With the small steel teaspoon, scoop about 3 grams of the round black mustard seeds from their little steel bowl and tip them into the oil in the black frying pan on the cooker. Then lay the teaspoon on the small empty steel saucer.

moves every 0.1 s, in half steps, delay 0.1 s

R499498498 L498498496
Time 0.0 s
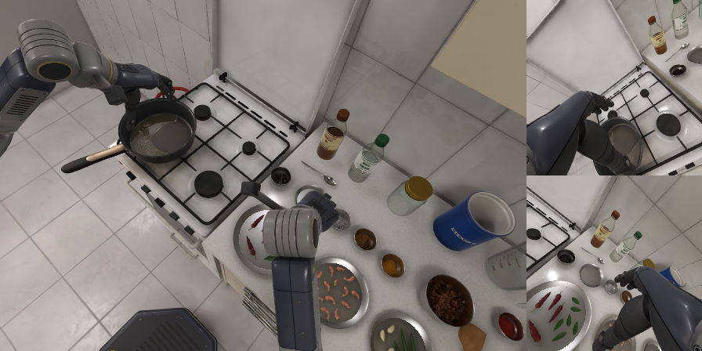C561 R534648305500600500565500576096t515488623i521606624m504606625r487607622l472604602e532642223 L447629362500600500435500424096t515512623i521394624m504394625r487393622l472396602e368625337

hold
Ri501500500r500489501l500498501
Ri502500500m501500500r500458494l502476507
Ri502500500m502500500r502437467l506446496
Rm502500500r503450448l507439468
Rr502477457l505462455
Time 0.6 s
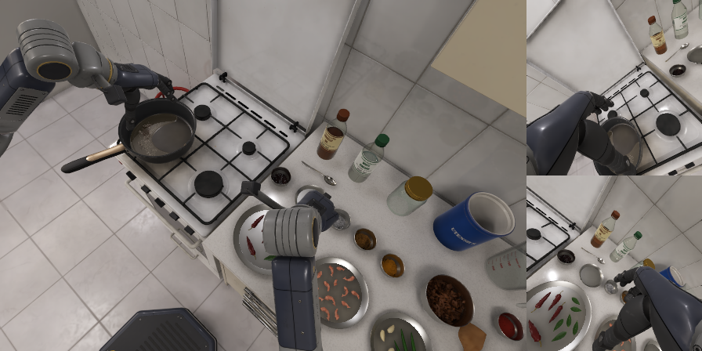C561 R534648305500600500565500576096t515488623i523605624m505606625r488550602l476562605e532642223 L447629362500600500435500424096t515512623i521394624m504394625r487393622l472396602e368625337

Rl501489465
Rl500500486
Rr500500498l500502495
Rr500500498l500501497
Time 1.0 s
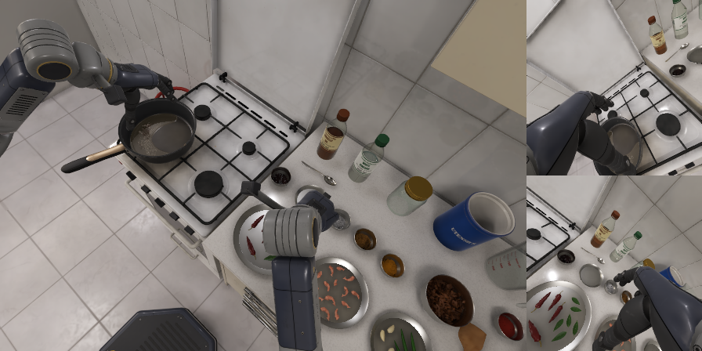C561 R534648305500600500565500576096t515488623i523606624m506606625r490539571l478538563e532642223 L447629362500600500435500424096t515512623i521394624m504394625r487393622l472396602e368625337

Rr500500498 Li501500500r500511501l500502501
Rr500500498 Li502500500m501500500r500542494l502524507
Rl501500499 Li502500500m502500500r502563467l506554496
Rr500500498 Lr503551448l507561468
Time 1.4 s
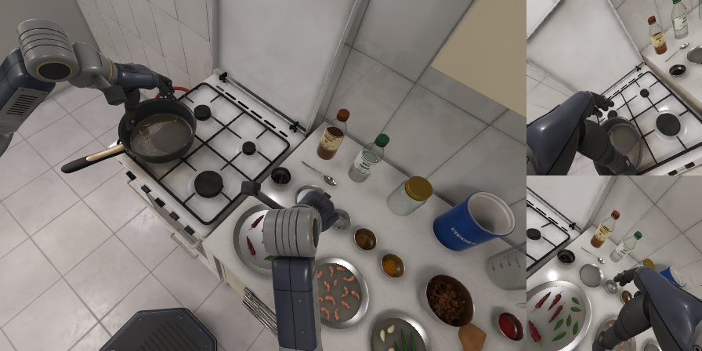C561 R534648305500600500565500576096t515488623i523606624m506606625r490539568l478539560e532642223 L447629362500600500435500424096t515512623i522395624m504394625r487410622l472403605e368625337

Rr500501499 Lr502523457l505538455
Rr500501499 Ll501510466
Ll500499484
Rt500501500i500498501m500499500 Lt500499500i501502501m500501500r500499495
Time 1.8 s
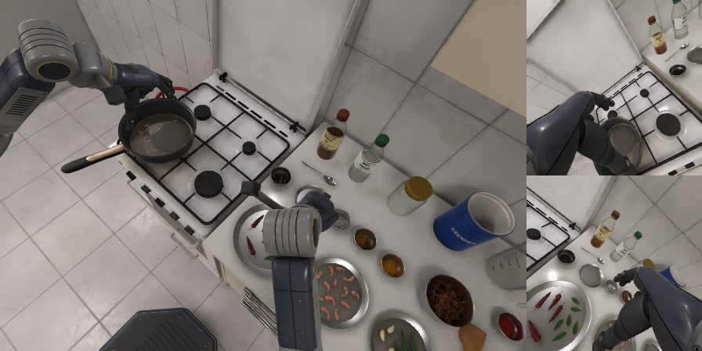C561 R534648305500600500565500576096t515488623i523606624m506606625r490540567l479539560e532642223 L447629362500600500435500424096t515512623i523394624m506394625r490461571l479462566e368625337

R503502501502500499500t500505501i500492501m500495500 L502498495498500501500t500491501i501512501m500509500l501500496
R507504508504500498500 L507498491494498502500t500489501i500514501m500512500
R519510520507500495500t500508501m500495500 L517500482489496505500t500486501i500511500m500512500
R530516537512500493500i501496500m500495500 L527500472481494508500t500488500i500510499m500512500e533474512
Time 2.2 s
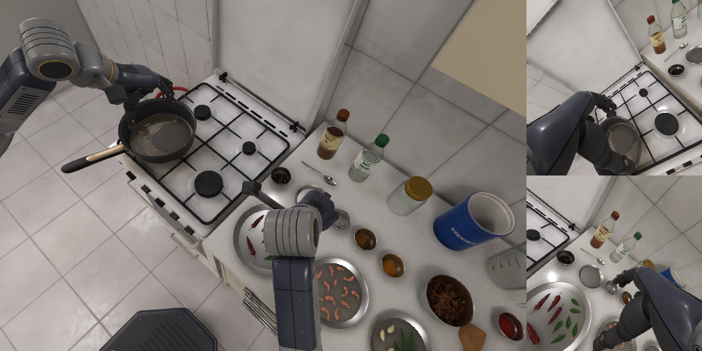C561 R536649307501600502565498576092t515492624i523598625m506602625r490540566l479539560e532643223 L448629361499600497436497424082t515503624i524407626m506404625r490460566l479461560e371623338

R540522551516500491500t500505500i501495500m500495500 L536500461476492510500t500487500i500511500m500512500e536456513
R545526557519498488500t500505500i500495500m500495500 L541500457471490509500t500487500i500512500m500512500e533440512
R549528562521498487500t500505500i500495500m500495500 L544500454470490510500t500487500i500513500m500512500e537438511
R551528566523500486500t500505500i500495500m500495500 L543498452468490511500t500490500i500512500m500512500e543442506
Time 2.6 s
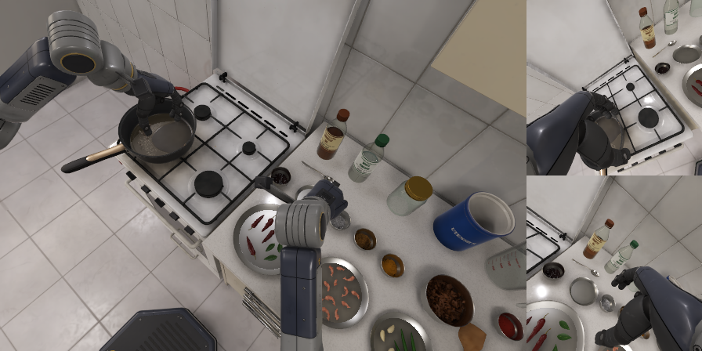C561 R544654318507599512564486575081t515499624i524593625m506596625r490540566l479539560e531645223 L455629354493598480441480422056t515489624i524419625m506417625r490460566l479461559e376615340

R551526566523500486500t500505500i500495500m500495500 L543500452468490511500t500491500i500505500m500512500e542444502
R547530563521500487500t500505500i500495500m500495500 L542504455468490511500t500493500i500505500m500505500e545448499
R547526561521500487500t500505500i500495500m500495500 L541502457470490510500t500497500m500504500e547466498
R546522559519500488500t500505500i500495500m500495500 L540500456470490510500t500501500i500501500m500501500e550474497
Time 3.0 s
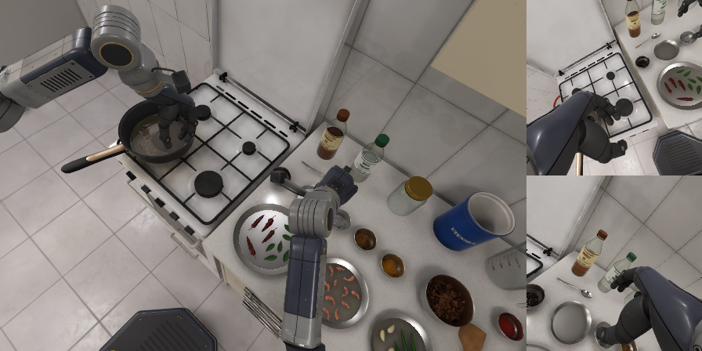C561 R556660333516595527562469572069t515505624i524587625m506590625r490540566l479539560e528647226 L465630342487589455450455426032t515477624i524429625m506430625r490460566l479461559e385602341

R544514555517500489500t500505500i500495500m500495500 L541502453468490511500t500495499i500503499m500505499r500500499e554482495
R543502552514500492500t500505500i500495500m500495500 L543502452468490511500t500499500i500501500m501500500r501500500e560494495
R538490545509500494500t500505500i500495500m500495500 L543504452468490511500t500495499i500503500m500502499r500500499e555496493
R530482537t500504500i500495500m500495500 L541504453470490510500t500501500i500499500m500499500r500500501e553500491
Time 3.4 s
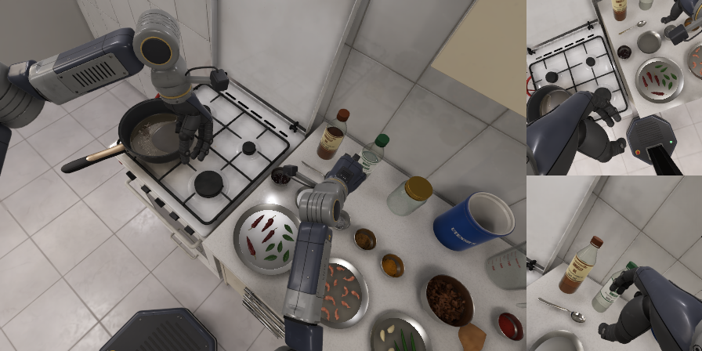C561 R566664347523590537559457568056t515511624i524580625m506584625r490540566l479539560e525645233 L475629332484574434460434436026t515474624i524433625m506433625r490460566l479461559e397598340

R525478529504500498500t500504500i500495500m500495500 L539504454470490510500i500499500e555510491
R521476526t500504500i500495500m500495500 L540504451468490511500
R516482519t500504500i500495500m500495500 L540504451468490511500
R511488511t500504500i500495500m500495500 L539504454469490513500
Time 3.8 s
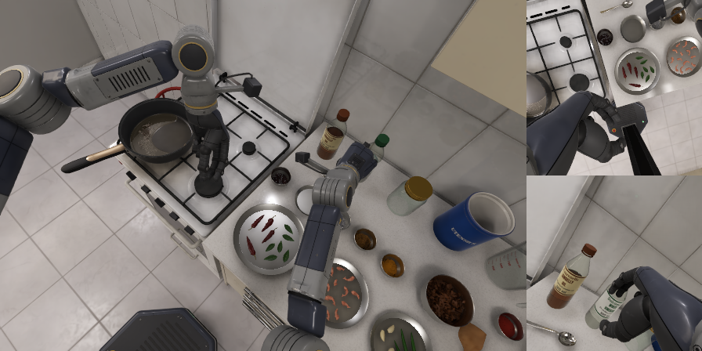C561 R573660355524589539559455567045t515516624i524574625m506578625r490540566l479539560e524637241 L484630321485554417471417452027t515474624i524432625m506433625r490460567l479461559e409600338

R503494503t500504500i500495500m501495500 L536504457472490511500r500500499
R499496498t500504500i500495500m501495500 L533504459473492509500
Rt500504500i500495500m500495500 L525504466479494506500
Rt500504500i500495500m500495500 L515502479489496505500
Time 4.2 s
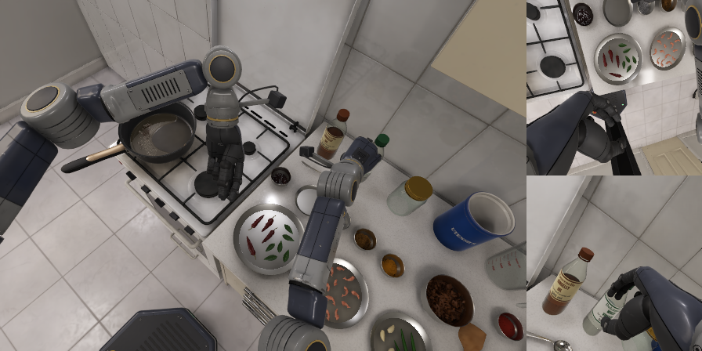C561 R575659357524589539559455567034t515521624i524568625m507571625r490540566l479539560e523635244 L493630311487532406481406471027t515475624i524432625m506433625r490460566l479461559e419606335

Rt500504500i500495500m500495500 L504500490494496502500
Rt500505500i500494500m500495500
Rt500505500i500494500m500495500
Rt500505500i500494500m500495500
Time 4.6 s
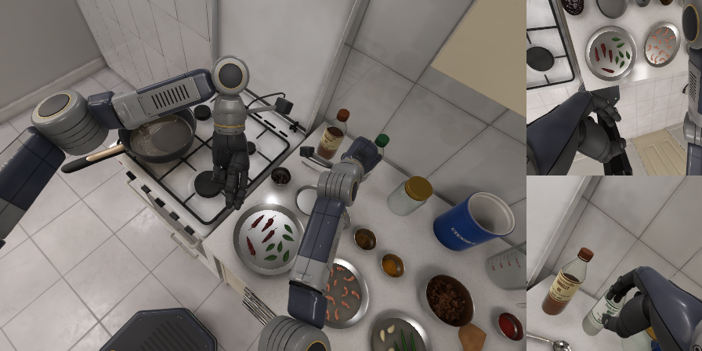C561 R575659356524589539559454567023t515525624i524561626m506565625r490540566l479539560e523635244 L496630308489526404484404476027t515475624i524432625m506433625r490460566l479461559e421608334

Rt500505500i500494500m500495500
Rt500505500i500494500m500495500 L498498496
Rt500505500i500494500m500495500
R496496495t500505500m500495500 L498498494
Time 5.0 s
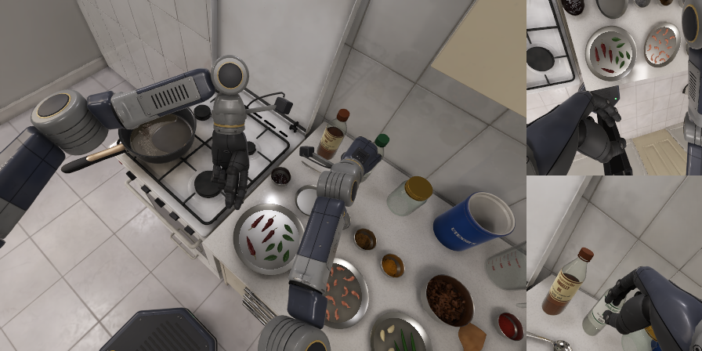C561 R575659356524589539559454567010t515532624i524554626m506559625r490540566l479539560e523635244 L496630308489526404484404476027t515475624i524432625m506433625r490460566l479461559e421608334

R495496493t500505500m500494500 L496498495
Rt500505500m500495500
Rt500505500 L497498497
Rt499505500
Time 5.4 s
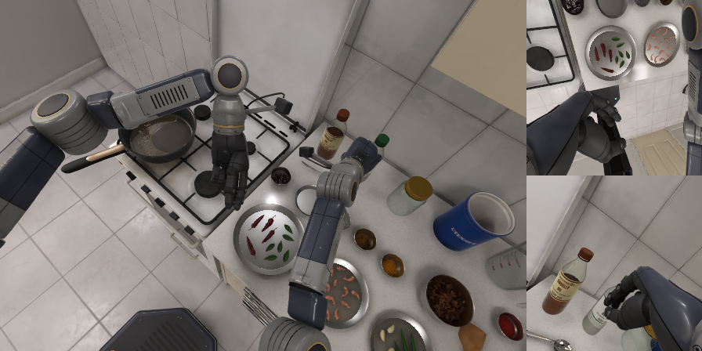C561 R574658356524589539559454567000t516537625i524550626m506552626r490540566l479539560e523635243 L495630308489526404484404476027t515475624i524432625m506433625r490460566l479461559e421608334

Rt500504499i499499499m500498499
R497506497t500508497i499496498m499496498r500500498l500500498e498502505 L499506498e506502498
R497520497t501508497i499496498r500500497l500500497e498514505 L499520498e506516498
R498534496t500504499i500498499m500498499r500500497e496528506 L497534497e504530498
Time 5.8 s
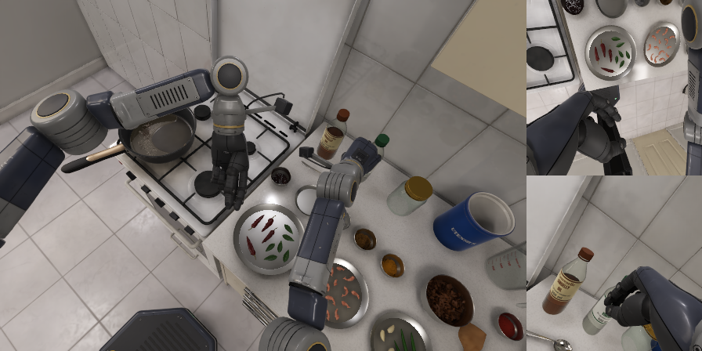C561 R574659356524589539559454567000t515541624i524550625m506550625r490540566l479539559e523635243 L495631308489526404484404476027t515475624i524432625m506433625r490460566l479461559e421608334

R499542498r500500497l500500498e496534506 L497542497e504538498
R497542499r500500497l500500498e496536506 L499542498e506540498
R497536497r500501498l500501498e496534506 L499538498e506538498
R497528497e498528505 L497530497e506532498
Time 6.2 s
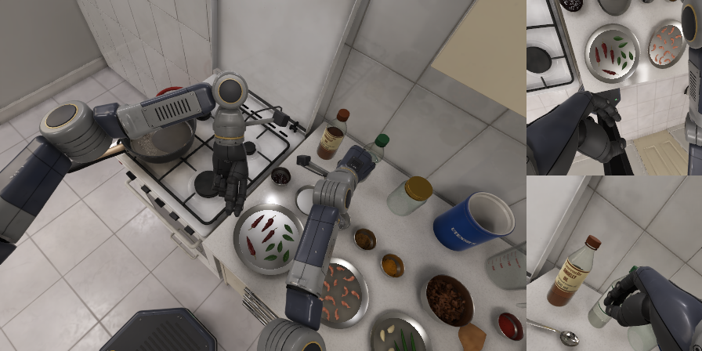C561 R574668356524589539559455567000t515541624i524550625m507550625r490540562l478540556e523643243 L495640308489526404484404476027t515475624i524432625m506433625r490460566l479461559e421616334

R497528497r500501499e499528507 L497530497e506532498
R498530496e498532505 L497530497e506534498
R498536496e496534506 L499536498e506538498
R498530496e498530505 L499532498e506534498
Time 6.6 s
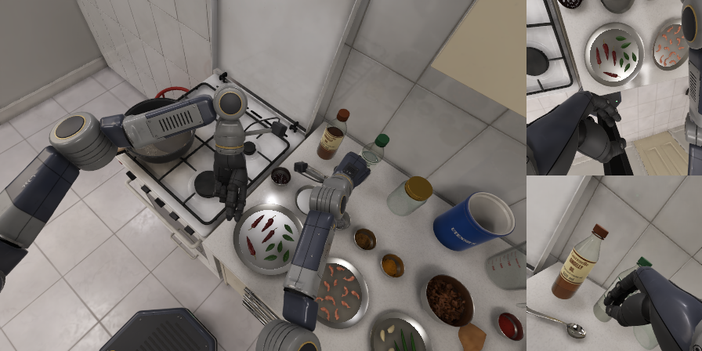C561 R574676356524589539559454567000t515541624i524550625m507550625r490541561l478541555e523651243 L495647308489526404484404476027t515475624i524432625m506433625r490460566l479461559e421624334

R497530499e498530505 L497532497e506532498
R497534497e499534507 L497534497e506536498
R497536497e496534506 L497536499e506538498
R498530496e498530505 L499532498e506534498
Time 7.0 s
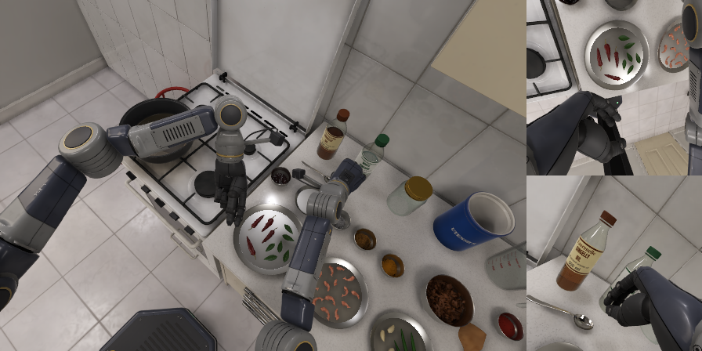C561 R574684356524589539559454567000t515541624i524550625m507550625r490541561l478541555e523659243 L495655308489526404484404476027t515475624i524432625m506433625r490460566l479461559e421632334

R497520497e500526506 L499520498e507526497
Re500514506
L497498497
hold
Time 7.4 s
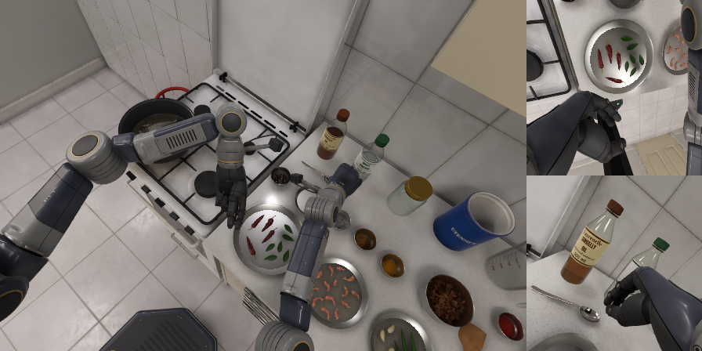C561 R574689356524589539559454567000t515541624i524550625m507550625r490541561l478541555e524665243 L496660308489526404484404476027t515475624i524432625m506433625r490460566l479461559e421637334

hold
hold
R496506502
R491512506
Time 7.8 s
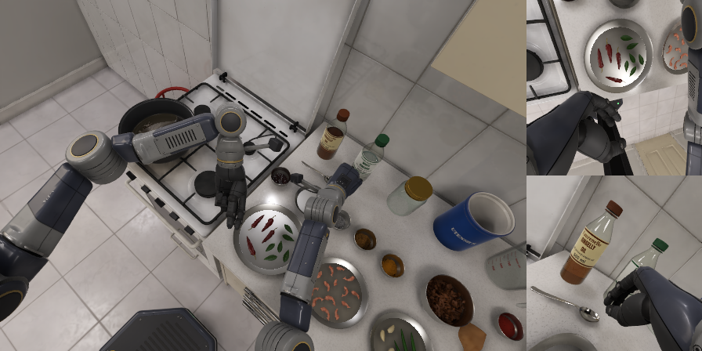C561 R574688356524589539559454567000t515541624i524550625m507550625r490541561l478541555e524665243 L495660308489526404484404476027t515475624i524432625m506433625r490460566l479461559e421637334

R487518510
R483524511
R487524510
R492522506498500501500
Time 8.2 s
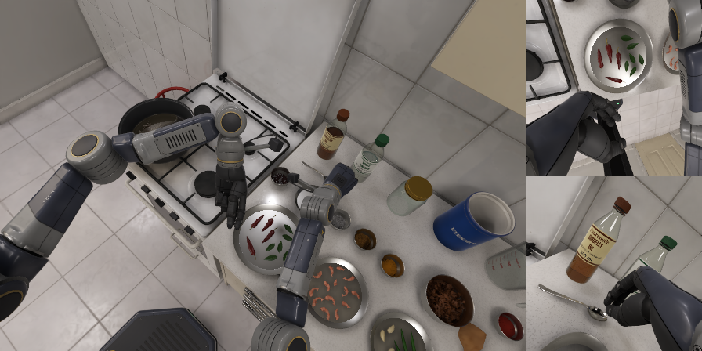C561 R572693358524589539559454567000t515541624i524550625m507550625r490541561l478541555e521666245 L495660308489526404484404476027t515475624i524432625m506433625r490460566l479461559e421637334

R494514500
R497506497
R498502496
hold
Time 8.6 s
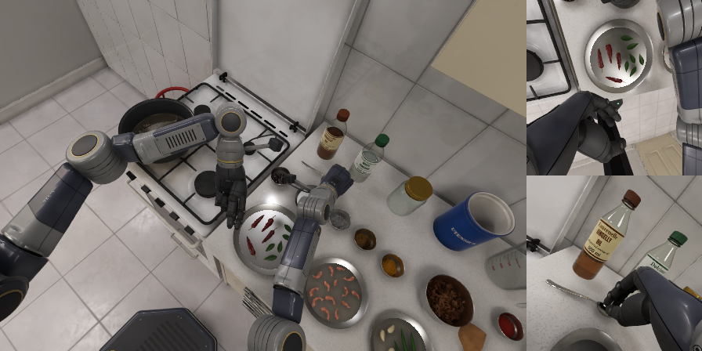C561 R571696359524589539559455567000t515541624i524550625m507550625r490541561l478541555e520666246 L495660308489526404484404476027t515475624i524432625m506433625r490460566l479461559e421637334

hold
R497500497
R497502497
R497506497
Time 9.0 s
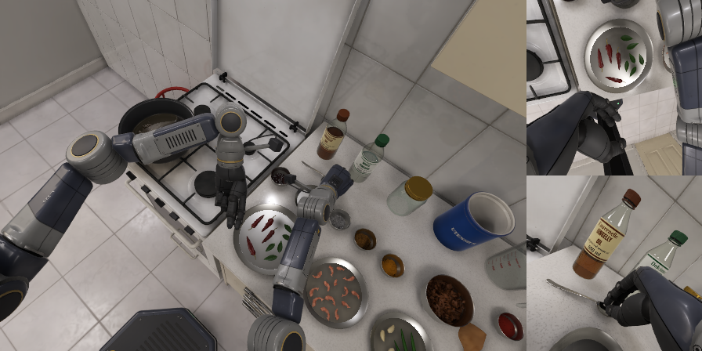C561 R571697359524589539559455567000t515541624i524550625m507550625r490541561l478541555e520666246 L495660308489526404484404476027t515475624i524432625m506433625r490460566l479461559e421637334

R497510497
R497512497
R497510497
R498510494t501506498i498497499m499497499
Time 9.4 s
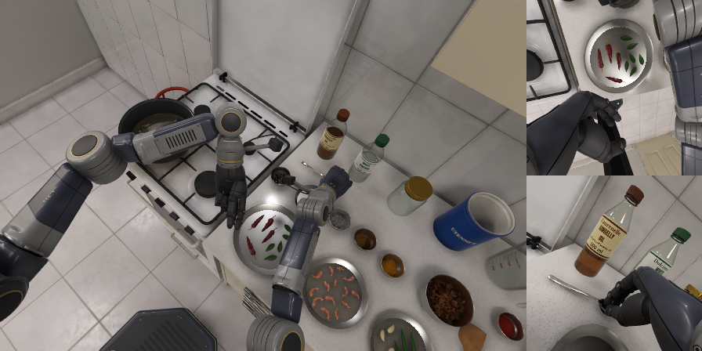C561 R571699360524589539559455567000t515542624i524550625m507550625r490541561l478541555e519667247 L495660308489526404484404476027t515475624i524432625m506433625r490460566l479461559e421637334

R498510496t502513495i497493498m499493497
R500510496500502500500t502518492i497490496m499491495r500501498l500500498
R501510491m499491495r500501497l500501498
R503508486498506501500t502516493i498491496l500501498
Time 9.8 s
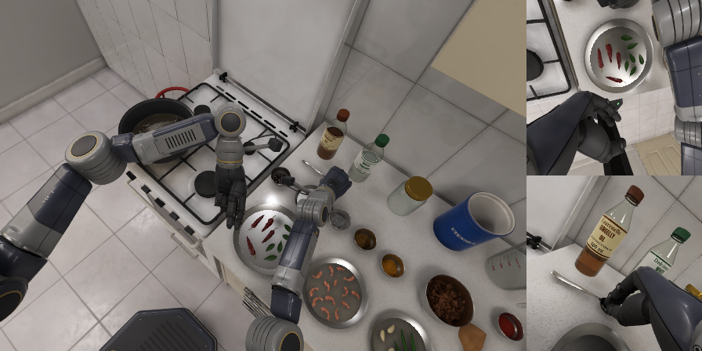C561 R571699359524589539559454567000t515544624i523550626m506550625r490541560l478541554e519667246 L495660308489526404484404476027t515475624i524432625m506433625r490460566l479461559e421637334

R508508482498508501500t502516493r500501498l500501498
R510508477498510501500r500501498
R513508473499512503500
R513508473499512503500
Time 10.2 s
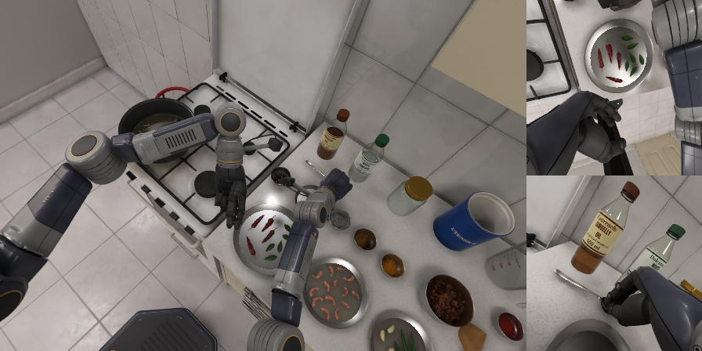C561 R572699357526589538562454564000t515545623i524549625m505549625r490542557l478542552e520669245 L495660308489526404484404476027t515475624i524432625m506433625r490460566l479461559e421637334

R513508473498510501500
R513510473498510501500
R513508473500512500500
R512508471498512501500t501508497i498495498m501495498r499501498l500501498
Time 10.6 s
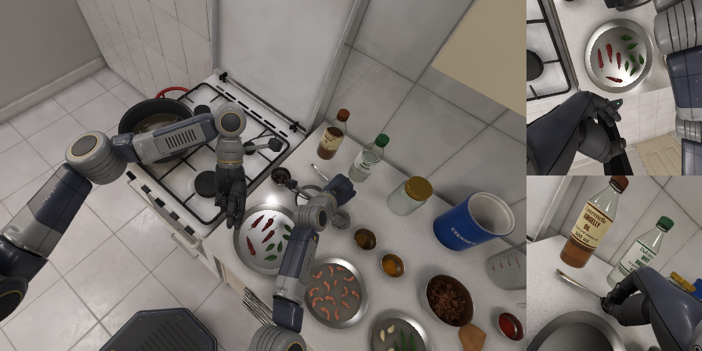C561 R574699352529589536566455559000t515545623i524549625m505549624r490543556l478542551e521671242 L495660308489526404484404476027t515475624i524432625m506433625r490460566l479461559e421637334

R512508471498512501500t500499500i499500500m501500500
R513508473498512501500r500500501l501499501
R514508475498512501500t500503498i499498499m499498499r500499503l501498503
R512508476498512501500t501511495i498493497m499494497r500499503e504500494
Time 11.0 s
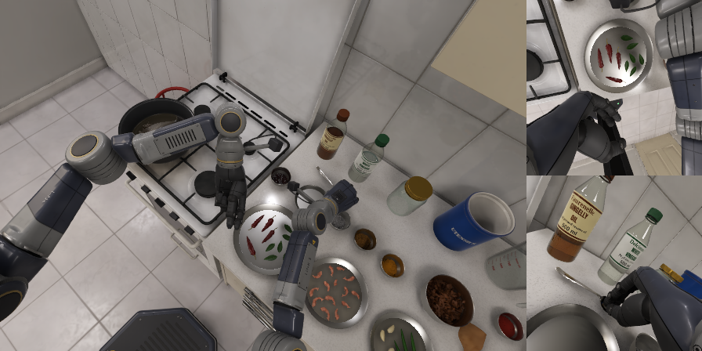C561 R577699347532589534571454554000t515543623i524551626m506550625r490543555l478542550e522673239 L495660308489526404484404476027t515475624i524432625m506433625r490460566l479461559e421637334

R509508479501508502500t502517493i497490496m499491496r500500501e506500493
R508508484501506502500r500501499l500501499
R505508487498504501500m500491496
Ri497491496
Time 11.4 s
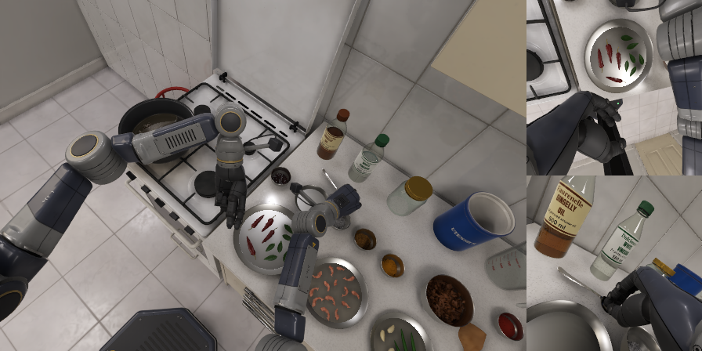C561 R579699344533589532574454549000t515545623i524550625m505549625r490542558l478541552e523674238 L495660308489526404484404476027t515475624i524432625m506433625r490460566l479461559e421637334

R501508493498502501500r500500499
R500508496
L499500498
hold
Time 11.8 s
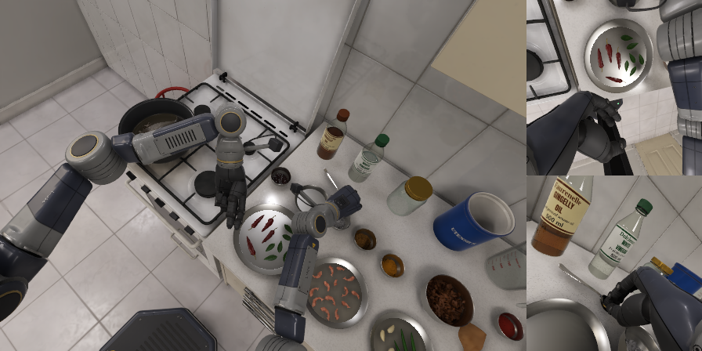C561 R579699343534589531575454548000t516545623i524550625m508549625r490543556l478542551e523674237 L495660308489526404484404476027t515475624i524432625m506433625r490460566l479461559e421637334

R501502497
R501496497
R500484496
R498470496501500502500m498492495
